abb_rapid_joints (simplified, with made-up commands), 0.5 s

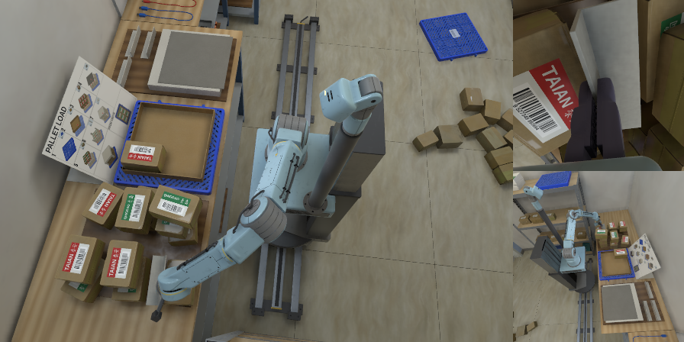R joints -85 61 -44 80 16 44 118, 435 537 130, 41 2 -91, 91 6 41, 2. Torso joints 591. Base. Camera 118 622 1391, 4 -39 -92, -99 -10 0
MoveAbsJ [-84.6,60.9,-44.2,80.0,16.3,43.7,117.9], v10, fine, tool0;
g_MoveTo 1.8;
Set_torso [590.6];
Set_base [0.0,0.0,0.0];

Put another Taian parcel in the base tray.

MoveAbsJ [-87.9,61.2,-44.5,84.4,18.1,40.7,120.5], v80, fine, tool0;
g_MoveTo 0.0;
Set_base [0.0,0.1,0.0];
